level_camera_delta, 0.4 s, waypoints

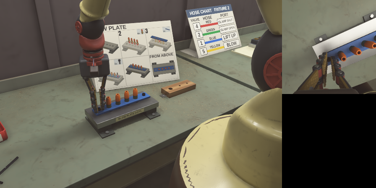R -147 445 718, 0 100 1, 98 -1 21, 9. Base. Camera 1392, 0 49 87, 100 0 0

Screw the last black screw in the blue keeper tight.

R499500499500611501491 B500500500
